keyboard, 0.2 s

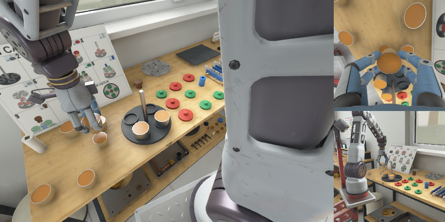R -232 354 276, 0 100 0, -37 0 93, 36, tips 19 -26 146, 18 26 146, -18 26 146, -18 -26 146. Base. Camera 462, 0 74 67, 100 0 0

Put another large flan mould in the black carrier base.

> d33 r1 w29 e7 x15 thumb 0 1 0
